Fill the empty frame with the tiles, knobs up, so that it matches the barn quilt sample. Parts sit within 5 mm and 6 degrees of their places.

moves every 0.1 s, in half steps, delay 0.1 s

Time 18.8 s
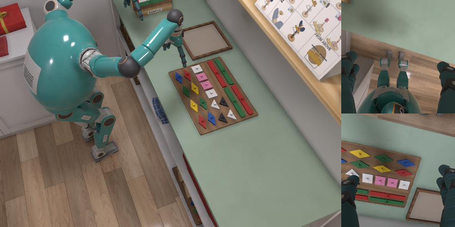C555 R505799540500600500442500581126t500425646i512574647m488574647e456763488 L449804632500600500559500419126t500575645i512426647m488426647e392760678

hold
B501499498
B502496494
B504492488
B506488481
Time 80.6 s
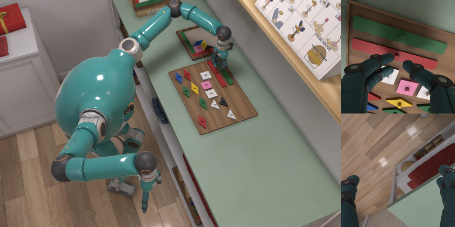C555 R479799365500600500528500596126t500425646i512574647m488574647e408763371 L566844559500600501555501417014t500516645i512485646m488485646e507781604

L517500397497514499500
L517500397497514499500
L517500397500514500500
L516500395500514500500
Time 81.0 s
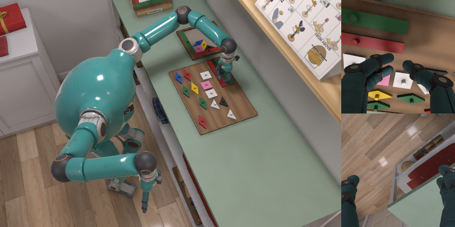C555 R479799365500600500528500596126t500425646i512574647m488574647e408764371 L569844537500600500546500411014t500516645i512485646m488485646e517781589

L518500394499514498500
L519502396499514498500e529502408
L517506397500514500500
L515510398500514500500
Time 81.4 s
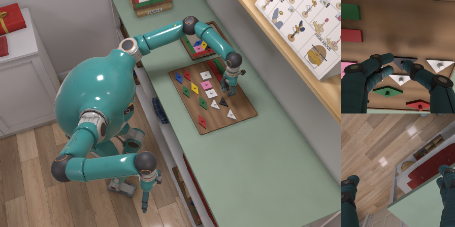C555 R479799365500600500528500596126t500425646i512574647m488574647e408764371 L573844514500600500537500407014t500516645i512485646m488485646e525782570

L515516408500514500500
L513518423499514498500
L509518447499512498500
L506516468499510498500
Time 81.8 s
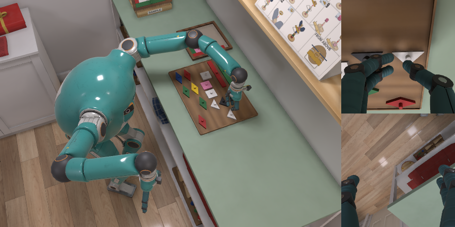C555 R479799365500600500528500596126t500425646i512574647m488574647e408764371 L577847495499600501527501404014t500516645i512485646m488485646e528786550

L505508485
L501502494
L500500500
hold
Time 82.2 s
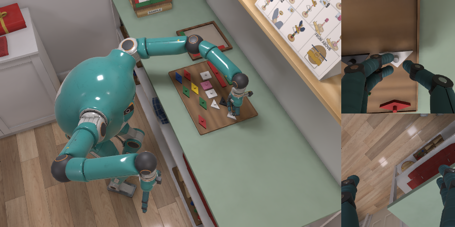C555 R479799365500600500528500596126t500425646i512574647m488574647e408764371 L578849490500600500522500403014t500516645i512485646m488485646e529788545

hold
hold
hold
L498500501
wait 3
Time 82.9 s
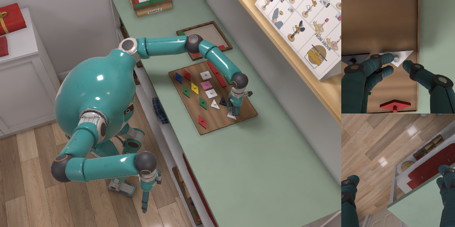C555 R479799365500600500528500596126t500425646i512574647m488574647e408764371 L577849490500600500523500403014t500516645i512485646m488485646e529788546

L500504500
L500510500
L498520501
L499526498t500497500i500504500m500503500
L500522500t500496500m500504500
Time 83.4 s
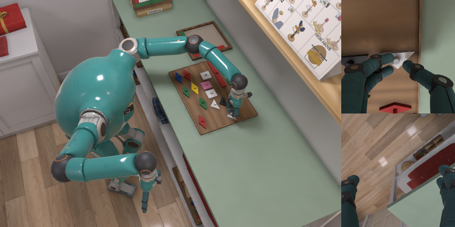C555 R479799365500600500528500596126t500425646i512574647m488574647e408764371 L577852490500600500523500403014t500516645i512485646m488485646e529789546

L500512500t500496500i500504500m500504500
L500506500t500496500i500505500m500504500
Lt500496500m500504500
Lt500496500i500505500m500504500
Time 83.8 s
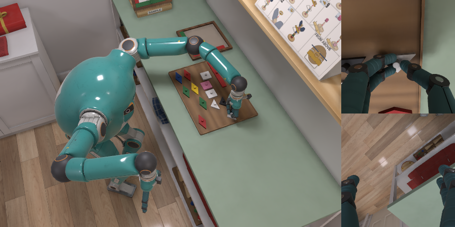C555 R479799365500600500528500596126t500425646i512574647m488574647e408764371 L577854490500600500523500403004t500511645i512490646m488490646e529790546

Lt500501500i500501500m500502500
L500498500t500499499m500501499
L500488500
L500474500500498500500t500497499i500502499m500501499
L497462507500490500500
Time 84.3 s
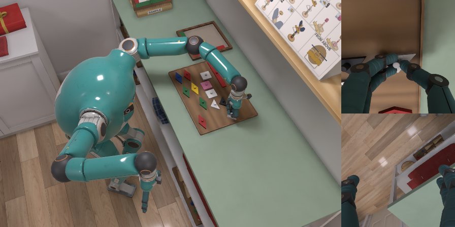C555 R479799365500600500528500596126t500425646i512574647m488574647e408764371 L577854490500600500523500403003t500511645i512491647m488491646e529790546

L495458515500482500500
L493468526500472500500
L488480536501466502500
L485490547501462502500
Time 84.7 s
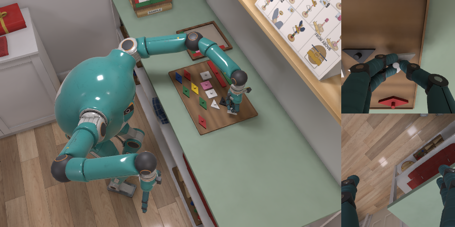C555 R479799365500600500528500596126t500425646i512574647m488574647e408764371 L576846493500600500535500406002t500510645i512492647m488491646e528785550

L482498557500462500500e491482565
L479500561500462500500e488480567
L479500561500462500500
L481500560500462500500
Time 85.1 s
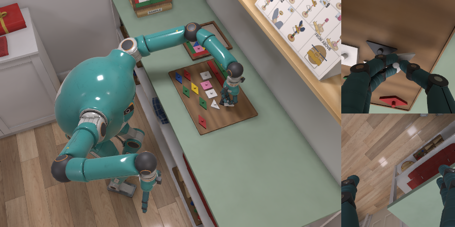C555 R479799365500600500528500596126t500425646i512574647m488574647e408764371 L572845505500600500560500420002t500510645i512492647m488491646e527782563

L479500561501462502500
L481498560501462502500
L481500560500462500500
L479500561500464500500
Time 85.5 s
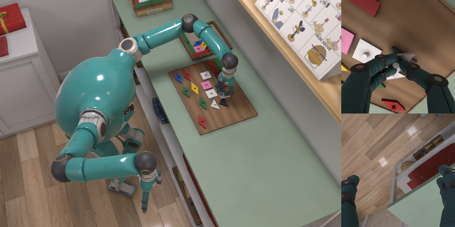C555 R479799365500600500528500596126t500425646i512574647m488574647e408764371 L568845517500600500580500440002t500510645i512492647m488491646e523780576

L479500561501464502500
L479500561501462502500
L479500561500462500500
L480500562500462500500
